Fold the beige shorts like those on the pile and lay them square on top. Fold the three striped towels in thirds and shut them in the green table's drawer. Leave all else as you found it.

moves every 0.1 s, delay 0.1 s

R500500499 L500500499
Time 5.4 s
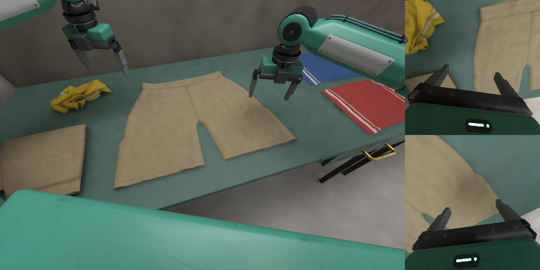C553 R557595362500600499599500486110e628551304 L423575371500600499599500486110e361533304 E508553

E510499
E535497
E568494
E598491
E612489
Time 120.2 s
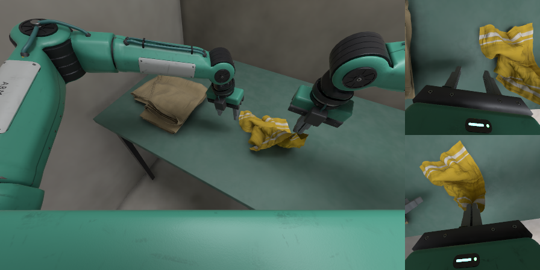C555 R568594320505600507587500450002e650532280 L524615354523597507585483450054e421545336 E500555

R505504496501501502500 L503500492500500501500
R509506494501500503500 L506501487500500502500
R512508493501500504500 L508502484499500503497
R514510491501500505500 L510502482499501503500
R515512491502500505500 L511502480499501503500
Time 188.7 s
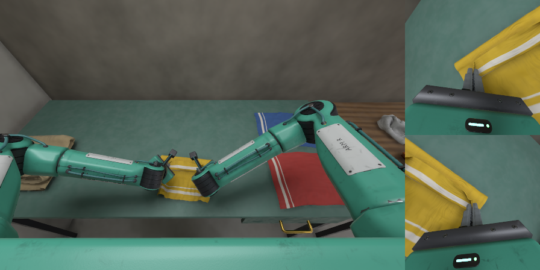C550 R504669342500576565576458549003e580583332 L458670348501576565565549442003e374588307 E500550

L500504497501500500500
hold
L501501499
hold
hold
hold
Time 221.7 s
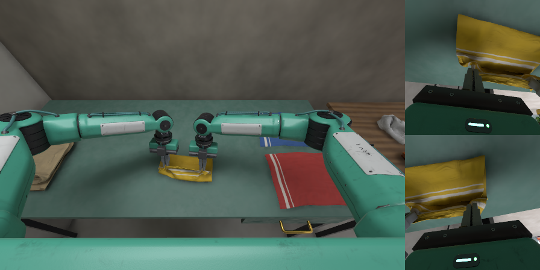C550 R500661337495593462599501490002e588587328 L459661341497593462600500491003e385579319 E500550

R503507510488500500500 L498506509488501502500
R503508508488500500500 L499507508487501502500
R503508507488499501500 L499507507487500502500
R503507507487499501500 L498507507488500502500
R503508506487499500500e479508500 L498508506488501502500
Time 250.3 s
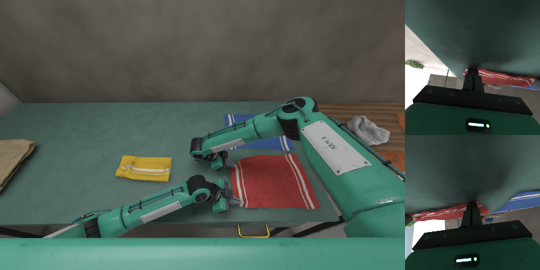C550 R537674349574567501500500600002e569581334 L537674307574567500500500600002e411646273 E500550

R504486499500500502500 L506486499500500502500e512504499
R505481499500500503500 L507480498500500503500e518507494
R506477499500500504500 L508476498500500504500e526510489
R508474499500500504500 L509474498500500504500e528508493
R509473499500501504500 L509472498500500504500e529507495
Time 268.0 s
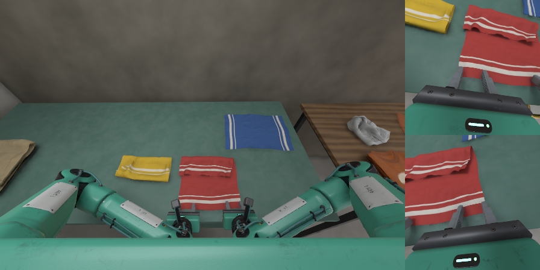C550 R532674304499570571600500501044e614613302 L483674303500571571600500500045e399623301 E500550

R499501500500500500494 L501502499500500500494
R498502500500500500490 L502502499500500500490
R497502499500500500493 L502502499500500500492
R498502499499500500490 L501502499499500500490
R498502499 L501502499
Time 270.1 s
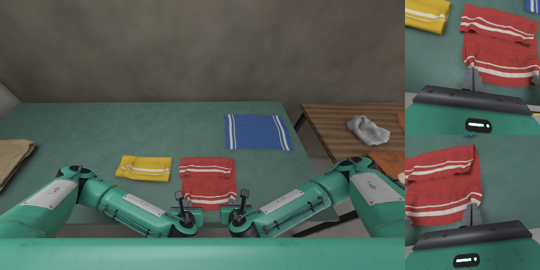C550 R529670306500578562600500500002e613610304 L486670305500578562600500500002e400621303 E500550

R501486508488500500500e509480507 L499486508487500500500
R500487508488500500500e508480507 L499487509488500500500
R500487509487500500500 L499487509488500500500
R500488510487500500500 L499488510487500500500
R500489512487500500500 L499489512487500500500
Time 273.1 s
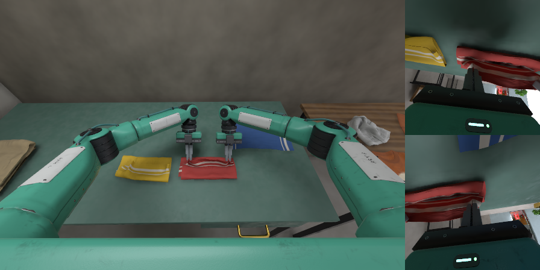C550 R529664349500573432600500500002e594594324 L484664351500572431600500500002e419601324 E500550

R499511505489500500500 L499511506490500500500e533499506
R500510503491500500500 L500510504491500500500
R500508501494499500500 L500508501494500500500
R500505500496499500500 L500505500496500500500
hold
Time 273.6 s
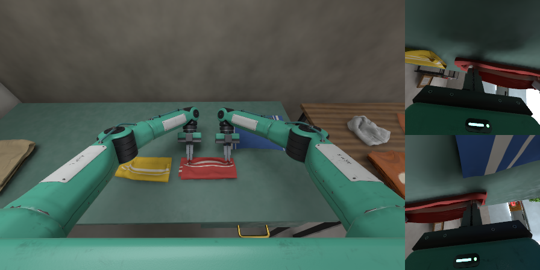C550 R529669352500560420600500500002e579599326 L484669353501560420600500500002e435601326 E500550

hold
hold
hold
R501501502 L498501502
R503501505500500500516 L497501505499500500516
R504501507 L496501506
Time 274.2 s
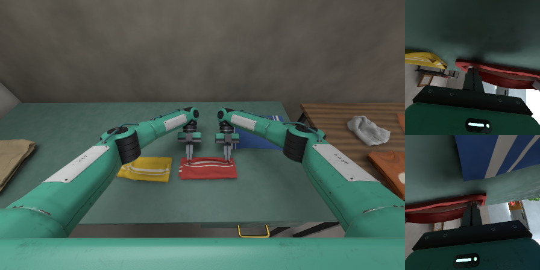C550 R529669353500559419600500500002e577599326 L483669354501559419600500501002e437602326 E500550

R505502507500500500540 L495502506501500500534
R505502507501500500500 L494502506502501500500
R505501507503500500506 L493501507503500500506
R504499513505500500500 L496499512505500500500
R502497519508500500500 L498497519508500501500
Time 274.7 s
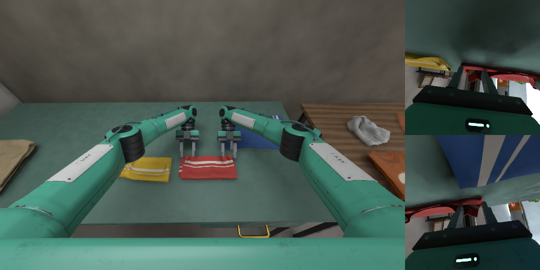C550 R532670357500561421600500501045e574599326 L481670359501561421600499500045e441600326 E500550

R499495520509500500500 L501495520509500500500
R499493518510500500500 L501493516510500500500
R500490514511500500500e512485505 L500490510511500500500
R500486510511500500500e520483504 L501486507511500500500
R500484506510500500500 L502484504510500500500
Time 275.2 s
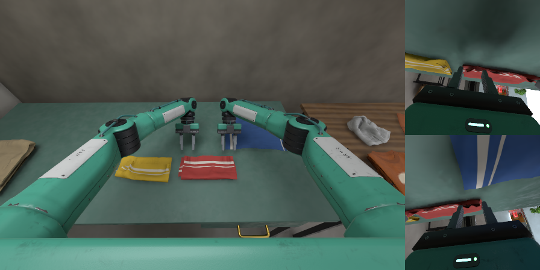C550 R532666367500574433600500501045e575593329 L481666367500574433600500500045e438596328 E500550

R500484504509500500500 L503484501509500500500
R500487502507500500500 L502487501507500500500
R500491501504500500500 L501491500504500499500e491492502
R500495500502500500500
hold
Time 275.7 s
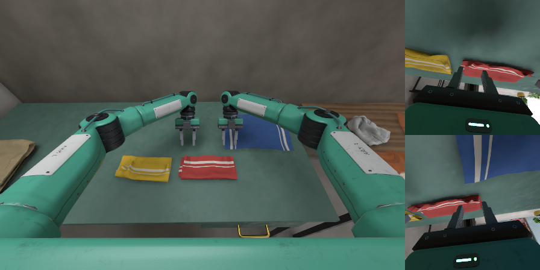C550 R532659369501582443600500501045e585587329 L482659369500582443600500500045e427591330 E500550

L500500499
hold
L500500499
R502501498500501500500 L501500499 B501500501
R504501496 L504500498500501500500 B501499504
R506500495500502500500 L506500497 B502498507
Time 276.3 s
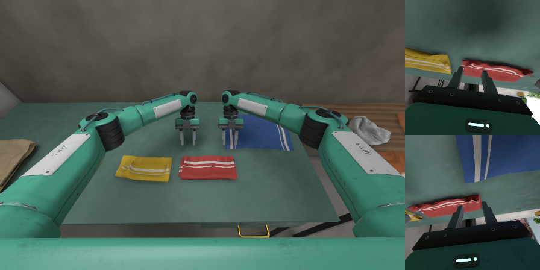C550 R533659369500582443600500500045e586587329 L482659369500582442600500500045e427591330 E500550

R507500493500502500500 L507501496501502500500 B504497509
R509500492500502500500 L509500496501503500500 B505497511
R511501491500503500500 L511501496500503500500 B505496514
R513500489500504500500 L512500495500503500500 B506496517
R514499486500504500500 L514500493500504500500 B507495519
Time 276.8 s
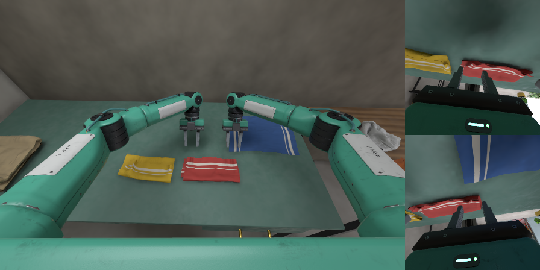C550 R537659365497582443600500495045e594587326 L487659367498582443600500495045e430591330 E500550

R514500486500504500500 L515500493500504500500 B508494520
R515501486500504500500 L516501492500504500500 B508494521
R516500484500504500500e523497490 L517500492500504500500 B508494522
R516500483500505500500e524496489 L516500491500505500500 B509494523
R516500483500505500500 L516500490500505500500 B509494523
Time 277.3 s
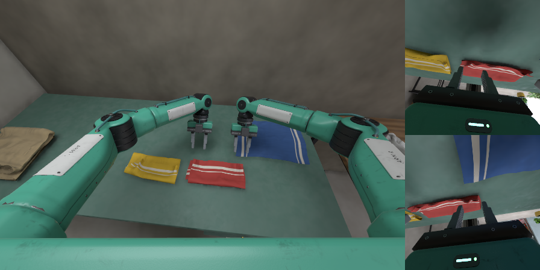C550 R545659357493582443599500488045e606587320 L495659364493582443599500488045e437591330 E500550

R516501483500505500500 L517501490500505500500 B509494524
R515500483500505500500 L517500490500505500500 B509494524
R514499482500504500500 L516500490500504500500 B508494523
R514500483500504500500 L515500491500504500500 B508494521
R512500484500504500500 L513500491500504500500 B508494520
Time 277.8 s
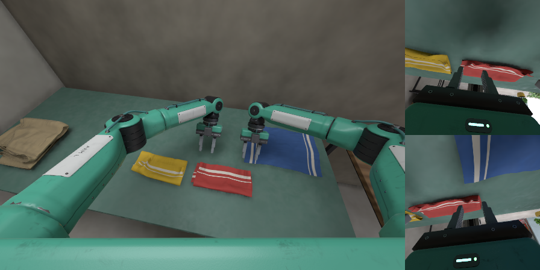C550 R553659348488582444598500479045e619586313 L504660359488582444598500479045e444592330 E500550

R511500485500504500500 L512500491500504500500 B507495519
R509501487500503500500 L511501492500503500500e510497500 B506496517
R508500488500503500500 L509500492501503500500 B505496514
R506500490 L507499494 B505496512
R505500492500502500500 L506500495500502500500 B504497510
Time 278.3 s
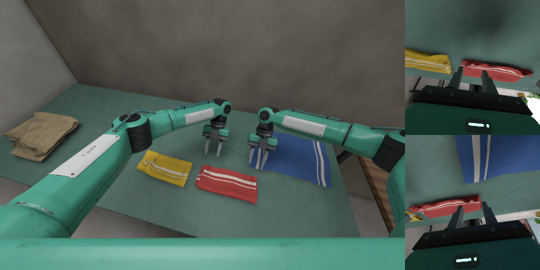C550 R559659342485582445596500473045e627585307 L511659355484582445596500473045e449591330 E500550

R504500494 L504500496 B503498507
R502500496 L502501497 B501499504
hold
R499500498
hold
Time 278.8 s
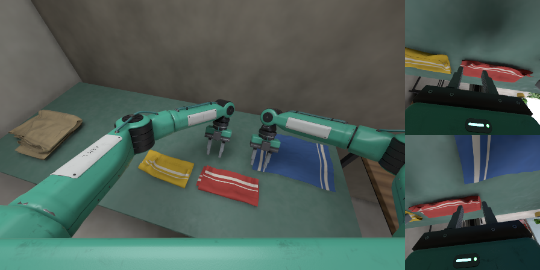C550 R560659340484582446596500471045e630585305 L512659354484582445596500471045e450592329 E500550

hold
hold
R501499503500498500500 L500499499500498500500
R504497507500495500500 L502497498500495500500
R506495512500492500500 L503495498500492500500
R508494517499489500500 L505494498500489500500
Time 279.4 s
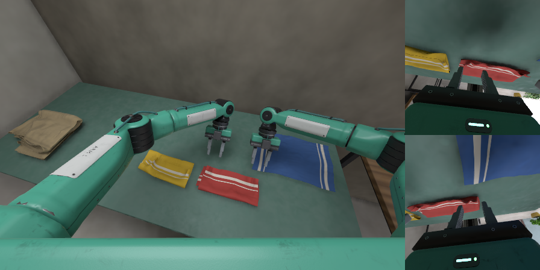C550 R562658342486582445597500476045e629585306 L513659354486582444597500476045e450592329 E500550

R510493521499487500500 L507493497499487500500
R511493522499485500500 L509493497499485499500
R512493523499485499500 L510494497499484499500
R512495523500485499500 L511495497499485500500
R511497523499484500500 L513497496499485500500
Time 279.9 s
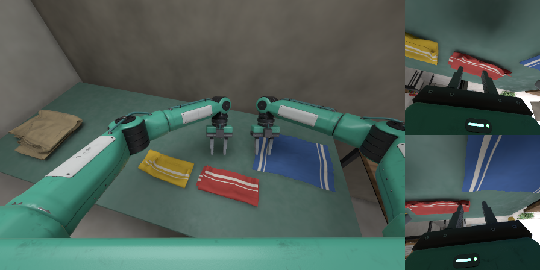C550 R568655354501581441600500501045e621583313 L518655353501581441600500502045e446593329 E500550

R511499523499484500500 L514498496499484499500
R510500522499485499500 L514500497499484499500e495504499
R509500522499485498500 L516501497498485499500
R510501522498484498500 L518501497498485499500
R510502522498484499500 L520501496498485498500
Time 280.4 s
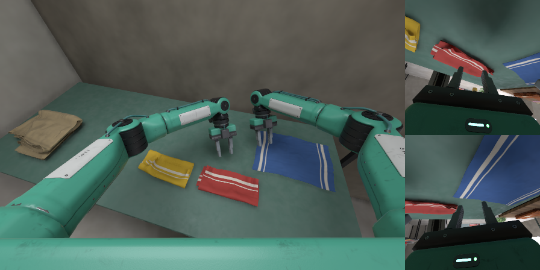C550 R574654367519580442595499530045e610581321 L526655352518579442595500530045e443595328 E500550

R509502522498485499500 L521501497498484498500
R509501521498485498500 L522502497498484499500
R508502520498484499500e474496511 L522503497498485499500
R508502519499484499500 L523503497498485498500
R507502518499485498500 L522503498498485498500
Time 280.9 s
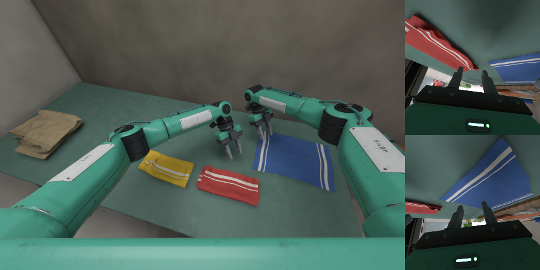C550 R579655379536577447583500556045e596580328 L538655351536577447583500556045e444600326 E500550

R506503516498485498500 L522503498498485498500e501505497
R506505517498485498500 L523503498498485498500e502506496
R505506517498485498500 L523505499499485497500e503509495
R503507516498484497500 L524507499499485497500
R502508515499484497500 L524509499498484497500
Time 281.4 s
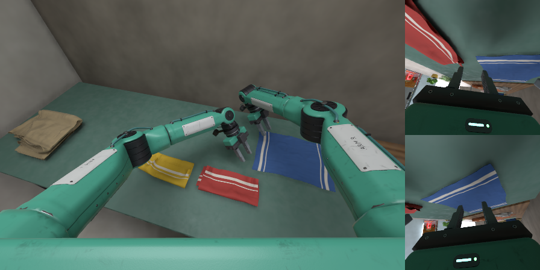C550 R582658389552573456564500577045e584581331 L550658351553573457564499577045e445604324 E500550

R501511514499485497500 L524511499498484497500
R501513512499485497500 L523513500498485497500
R499515508499487498500 L519514500499487497500
R499516505499489498500 L516515499499489498500
R499515502499492498500 L512515498500492498500
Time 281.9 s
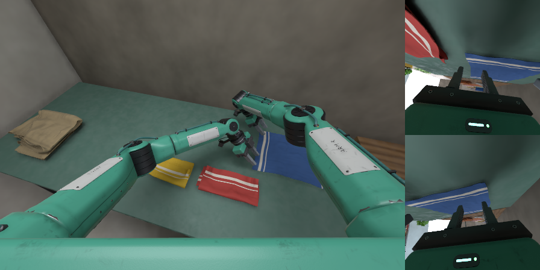C550 R583664395565569470542500591045e573586332 L562664351566569470542500591045e448611320 E500550

R499512501500494499500 L508512499500495499500
R500507499 L502507499
L500502499
hold
hold
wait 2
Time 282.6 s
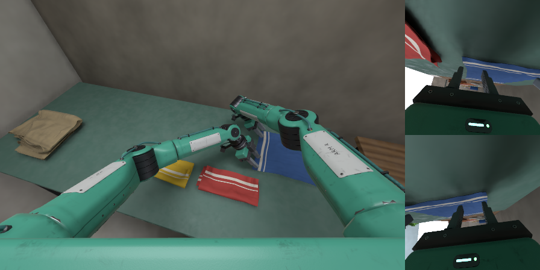C550 R583669396568568474535500594045e571589331 L565669351568568474536500593045e450614317 E500550

R499499499
L499500500
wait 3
R499502499 L500502499
R500504499500499500500 L500504499
R500505500500498500500 L500507500
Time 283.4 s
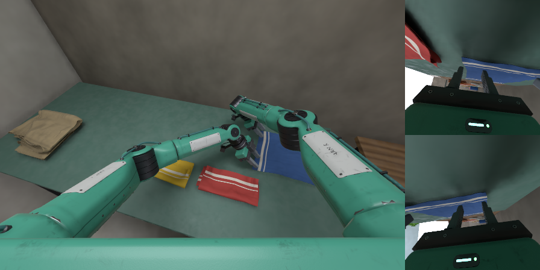C550 R582669396568569474535500594045e570589331 L565669351568568474536500593045e450614317 E500550

R500506500500498499500 L500508500
R500507500500498499500 L501508499500501500500
R500507501500497500500 L501507500
R500506501 L500507500
R500505499 L500505500
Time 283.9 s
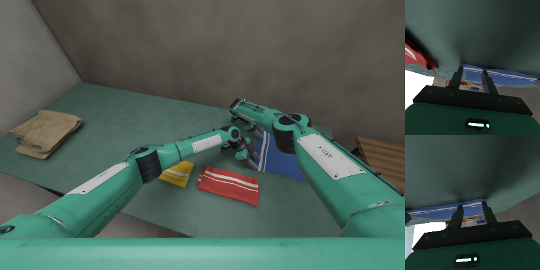C550 R583673397570568477531500595045e567592330 L566673351568568473537500593045e453615316 E500550

L499503499
R500500499
hold
hold
R500500498 L500501499
R501501498
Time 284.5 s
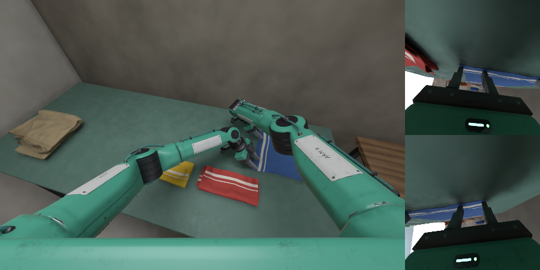C550 R583674397570568477531500595045e565593330 L565674351568568473537500593045e453616315 E500550

R501501498 L501502499
R500502498
hold
R500501498500499500500
hold
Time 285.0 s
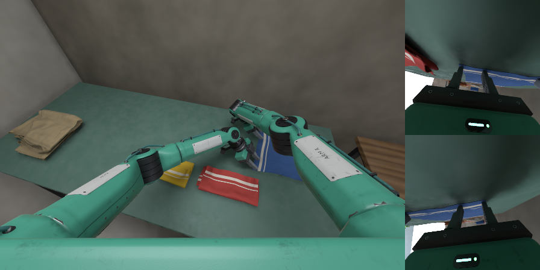C550 R583674397570568477531500595045e565594330 L566674351568568473537500593045e454616315 E500550

hold
R500502497500500500494 L501502500501501500494
R499502497500500500490 L501502501501501500490
R499502496500500500490 L501502501500500500492
R499502496500500501490 L501502501500499500490
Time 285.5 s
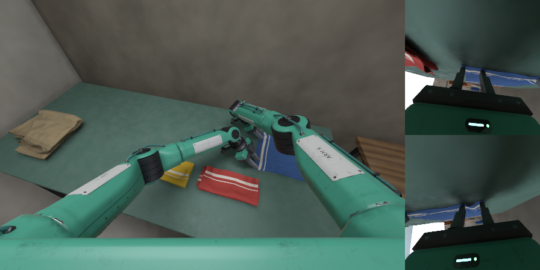C550 R583674397570568478530500595035e567593330 L566674352568568473538500593035e455615316 E500550

L501502501
R500502497500500500490 L501502501500500500490
R499501496 L500502502
R499501496500500500492 L500502501500500500492
R500502497500500501493 L500502501501500500492
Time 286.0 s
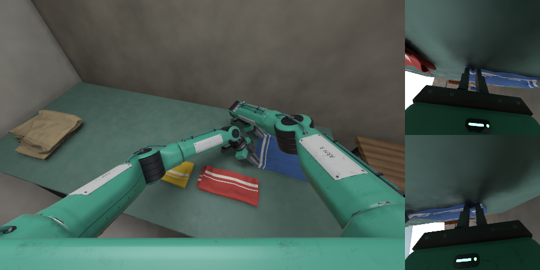C550 R582674396570568478530500595015e569592330 L567674353568568473537500593015e456615315 E500550

R500502497500500501495 L501502500
R499501497500500500495 L500502500500500501495
R499501497500500500495 L500502501
hold
hold
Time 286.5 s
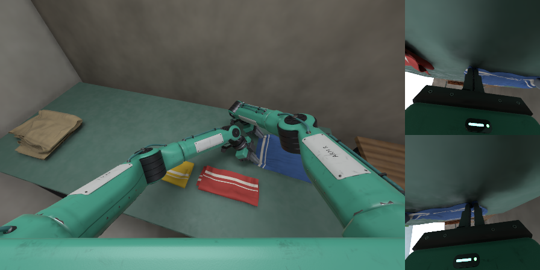C550 R582674395570568478530500595009e571592330 L567674354568568473537500593002e457615315 E500550

hold
R500497498501501500500 L500498499
R501492498501501501500 L500493499e497494505
R502485499501501502500e513485505 L501485498501501501500
R501479499501502502500 L501479498501500502500
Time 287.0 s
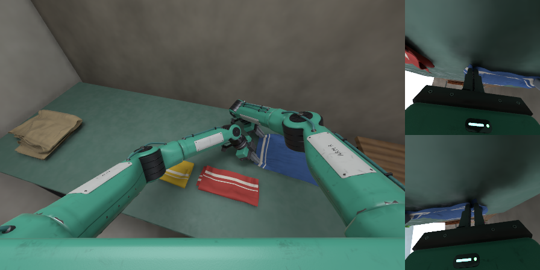C550 R582672394569569478531500595009e574590330 L567672354568569473537500593002e456614316 E500550

R504474497501503502500 L503475497501500503500
R506472495501503503500 L506472496501500503500
R509471495501502503500 L509471494501501503500
R510471494501502503500 L508471493501501503500
R510471494501503503500 L507472493501500502500
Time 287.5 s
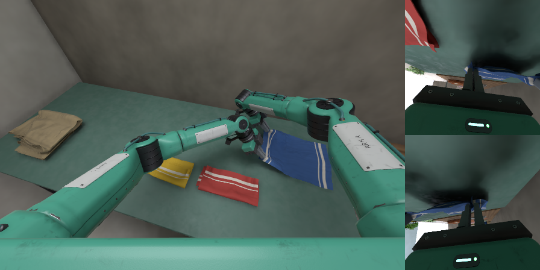C550 R585658393565573476535500594009e587579331 L570658352564573474537500593002e455607321 E500550

R509471493501503503500 L505472494501501502500
R508472493501504503500e520480496 L503472494501503503500e503481509
R508471492502504502500 L503471493501504503500e504478510
R507471491502505502500 L502472492502504503500
R507471491501505503500 L501472492502504503500
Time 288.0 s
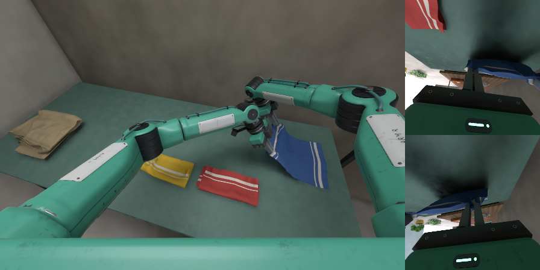C550 R590642389559576474540499591009e601568328 L573642350559576474541500591002e456597326 E500550

R507471490501505503500 L500472492501505503500
R507471490502504503500e518482493 L500472492501505503500
R506472489502504503500e516476493 L500472491501504503500
R505471488502505503500e514474492 L499472491501504503500e503489502
R504472488502505503500e512472492 L497473491501505503500e503481505
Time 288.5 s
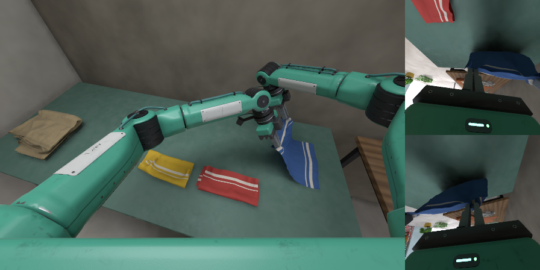C550 R594627384552581472548500588009e612558324 L573627346553580472548500588002e457588329 E500550

R504473488501506502500e510474492 L496473491502506503500
R504472487502507502500e511476491 L495472492502507503500
R503472485502508503500e512476489 L494473490502509503500
R503472484502509503500e512480489 L492473490502509503500
R503472483502510502500e513482487 L491473490502509503500
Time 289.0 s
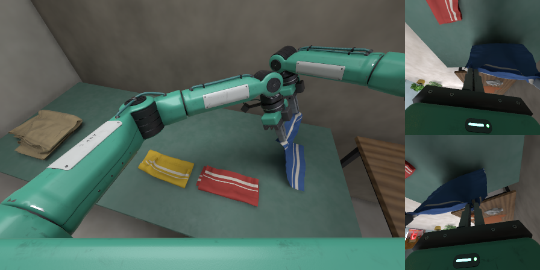C550 R596612377544584469558500581009e619543318 L571612342544584469559499581002e459577332 E500550

R501472483502509502500e511479487 L490473491502509503500
R500472482502509503500e511478486 L489473490502509503500
R500473481503509503500e513484485 L488474490502509503500
R500475481503509502500e514489484 L488475490502509503500
R499477481502509502500e513492485 L488477491502509503500
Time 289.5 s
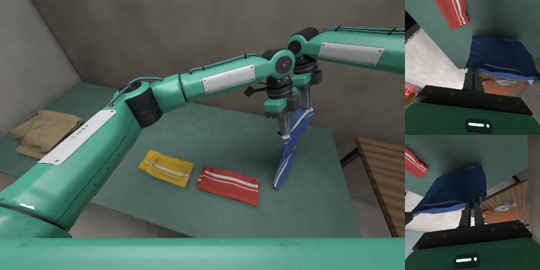C550 R597598368535588466571499571009e627533310 L566598337534587466571500570002e459568334 E500550

R497478481502509502500e510486485 L488478491502509502500
R496479481503511502500e509483484 L487480491502510502500
R495480480503512502500e510485483 L486481491503511503500
R494481478503512502500 L486482491504512503500
R494482477504512502500 L485483491504512502500
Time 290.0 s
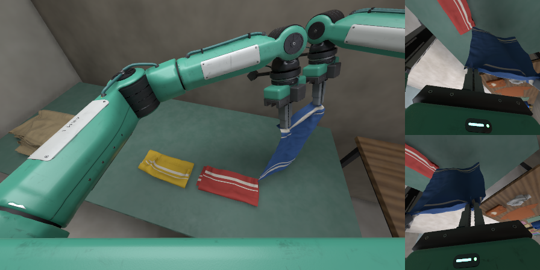C550 R596586357524590465583499556009e633526301 L560586333524590465583500556002e459560334 E500550

R493484476504512502500 L483484491503512502500
R492485476503512502500 L483485492503511502500
R492487478503511502500 L485488492503510502500
R493490481503509502500 L487490493503509502500
R494493486502507501500e505497490 L489493495502507502500
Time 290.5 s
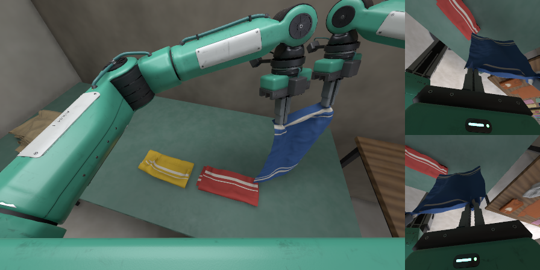C550 R592579346514593467592499538009e641525291 L552579329514593467592500538002e457554335 E500550

R496495490501504501500 L492495497501505501500
R497497495500502500500 L495498498
hold
hold
hold
